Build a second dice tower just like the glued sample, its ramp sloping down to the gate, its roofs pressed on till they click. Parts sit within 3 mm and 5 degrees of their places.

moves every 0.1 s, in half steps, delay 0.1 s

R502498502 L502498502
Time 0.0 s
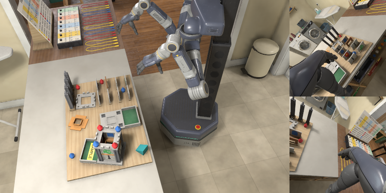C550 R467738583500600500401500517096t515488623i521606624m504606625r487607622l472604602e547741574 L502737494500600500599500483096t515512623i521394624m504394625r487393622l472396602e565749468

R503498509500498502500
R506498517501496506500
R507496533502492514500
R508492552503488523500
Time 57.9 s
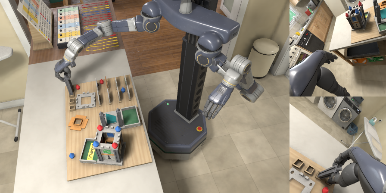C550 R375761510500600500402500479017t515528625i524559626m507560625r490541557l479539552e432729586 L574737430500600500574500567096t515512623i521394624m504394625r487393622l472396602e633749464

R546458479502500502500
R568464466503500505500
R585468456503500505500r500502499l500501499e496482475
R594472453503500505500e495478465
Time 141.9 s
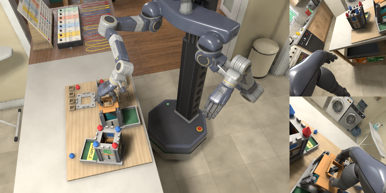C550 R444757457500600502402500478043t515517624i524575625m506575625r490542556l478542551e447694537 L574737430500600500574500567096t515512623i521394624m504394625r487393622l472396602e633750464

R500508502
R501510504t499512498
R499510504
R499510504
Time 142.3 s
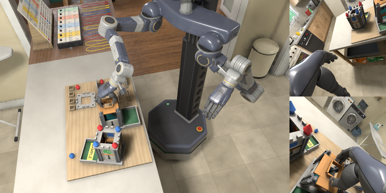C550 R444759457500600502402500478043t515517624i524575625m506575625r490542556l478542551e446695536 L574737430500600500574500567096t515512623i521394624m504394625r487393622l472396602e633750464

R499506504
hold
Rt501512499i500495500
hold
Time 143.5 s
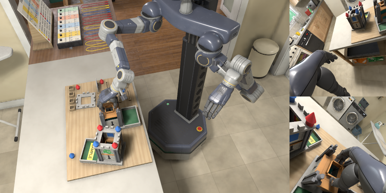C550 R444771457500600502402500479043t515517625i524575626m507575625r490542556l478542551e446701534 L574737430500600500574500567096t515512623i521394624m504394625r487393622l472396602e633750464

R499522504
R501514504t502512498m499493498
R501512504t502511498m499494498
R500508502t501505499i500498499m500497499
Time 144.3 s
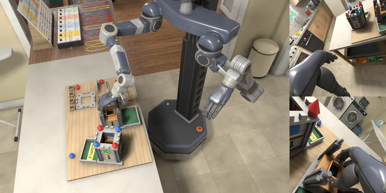C550 R444777457500600502402500479047t515515624i524577626m507577625r490542556l478542551e446704533 L574737430500600500574500567096t515512623i521394624m504394625r487393622l472396602e633750464

Ri500505500m500504500r500498502l500499501
Rt500499500r500498506l501498505
Ri500501500l500499504
Rl501498503
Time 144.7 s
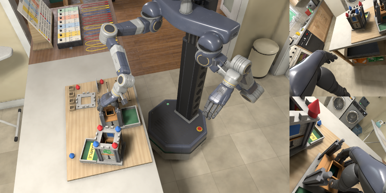C550 R444777457500600502402500479055t515512624i524582626m507581625r490540560l478540554e446704533 L574737430500600500574500567096t515512623i521394624m504394625r487393622l472396602e633750464

Rr500500502l501499504
Rr500500502
Rr500500502l500501503
Rr500500502l500500501
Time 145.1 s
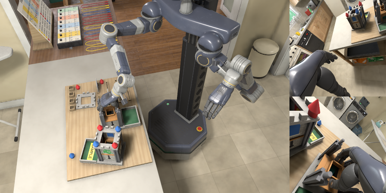C550 R444777457500600502402500479054t515512624i524581626m507581625r490540563l479539558e446704533 L574737430500600500574500567096t515512623i521394624m504394625r487393622l472396602e633750464

R502488502r500500502l500500501
R502474502
R499450504e503472505
R499426504t500502500i499498500m500499500e505458509
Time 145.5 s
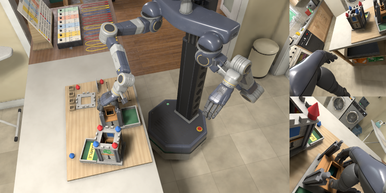C550 R444773457500600502402500479054t515512624i524581626m507581625r490540566l478539559e446700534 L574737430500600500574500567096t515512623i521394624m504394625r487393622l472396602e633750464

R499414504t500510500i499490500m500490500e504458511
R501414508t500512500i500488500m500488500e504460513
R504430527t500511500i500487500m500488500e498462524
R507454550t500509500i500494500m500495500
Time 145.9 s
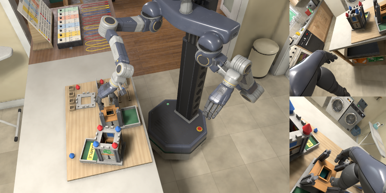C550 R444755458499600502402500479034t515522624i524571626m507571625r490540566l478539559e447691538 L574737430500600500574500567096t515512623i521394624m504394625r487393622l472396602e633750464

R511484574t500503500i500496500m500496500
R514508595498500500500t500503500e462508567
R515524601t500503499i500497499m499497499
R515536601498500498500t500501500i500500499m500499500
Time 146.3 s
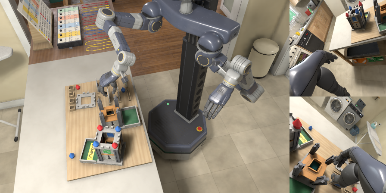C550 R447753475499600501402499479023t515527624i524565626m507566625r490540566l478539559e439690553 L574737430500600500574500567096t515512623i521394624m504394625r487393622l472396602e633749464

R516548597i500501500
R517556591m500501501e481512558
R512564579500500500500e485516544
R511568564e485528530
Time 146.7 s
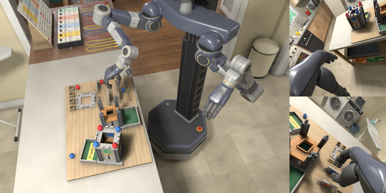C550 R450764495500600500402500479023t515528624i524566625m506565625r490540566l478539559e435693565 L574737430500600500574500567096t515512623i521394624m504394625r487393622l472396602e633750464

R508566544e488530512
R504558525e492528501
R502544512e492524499
R501528506e497516495
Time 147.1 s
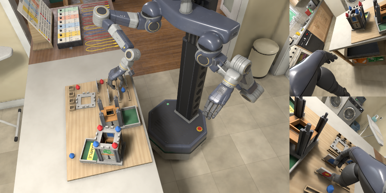C550 R451778503500600500402500479023t515528624i524566625m506566626r490540566l478539559e433700567 L574737430500600500574500567096t515512623i521394624m504394625r487393622l472396602e633750464

R502512502500500500500
hold
R500500502
hold
hold
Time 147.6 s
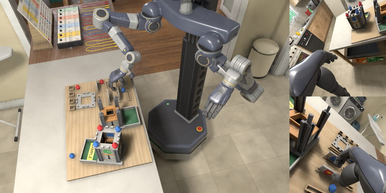C550 R451781503500600500402500479023t515528624i524566625m506566626r490540566l478539559e433701566 L574737430500600500574500567096t515512623i521394624m504394625r487393622l472396602e633750464

hold
R502508502
R502516502
R499526504
R500530502
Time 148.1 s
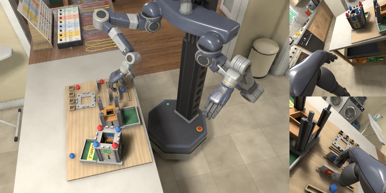C550 R451783503500600500402500479023t515528624i524566625m506566626r490540566l478539559e433703565 L574737430500600500574500567096t515512623i521394624m504394625r487393622l472396602e633750464

R502524502
R500514502
R500506502
hold
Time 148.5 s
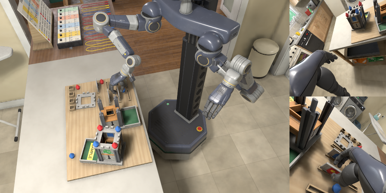C550 R451788503500600500402500479023t515528624i524566625m506566626r490540566l478539559e432706564 L574737430500600500574500567096t515512623i521394624m504394625r487393622l472396602e633750464

hold
Rt500505500i500496500m500495500
Ri500495500m500494500
Rt500505500i500495500m500494500
Rt500505500i500494500m500494500
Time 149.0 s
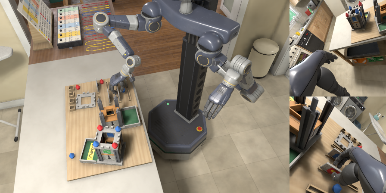C550 R451788503500600500402500479014t515532624i524562626m506561626r490540566l478539559e432706564 L574737430500600500574500567096t515512623i521394624m504394625r487393622l472396602e633750464

Rt500505500i500495500m500494500
Rt500505500i500494500m500494500
Rt500505500i500494500m500494500
Rt500500499i500494500m500499499
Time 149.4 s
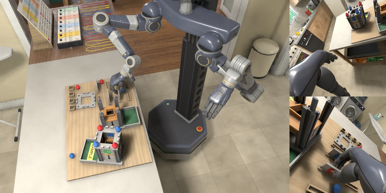C550 R451788503500600500402500479004t515536625i524555626m506555626r490540566l478539559e432706564 L574737430500600500574500567096t515512623i521394624m504394625r487393622l472396602e633750464

Rt500506498i499498499m500497498
Rt501511496i499498498m500495497r500500497l501500498
hold
Rt501512497i499496498m499494498r500500497l501501497
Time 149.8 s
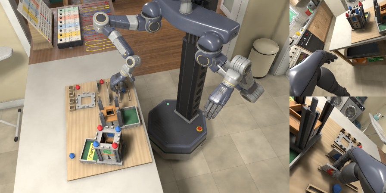C550 R451788503500600500402500479002t515537624i524554626m507554626r490540564l479539558e432706564 L574737430500600500574500567096t515512623i521394624m504394625r487393622l472396602e633750464

Ri499495498r500500497
Rl501500498
Rr500500497l500500498
hold
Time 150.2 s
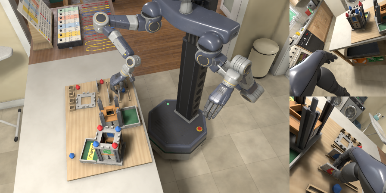C550 R451788503500600500402500479002t515537625i524554626m506554626r490540560l479539555e432706564 L574737430500600500574500567096t515512623i521394624m504394625r487393622l472396602e633750464

R502488502r500501497l500500498e500488502
R502474502e501478504
R500448502r500501498l500501498e504466513
R500426500e505458521
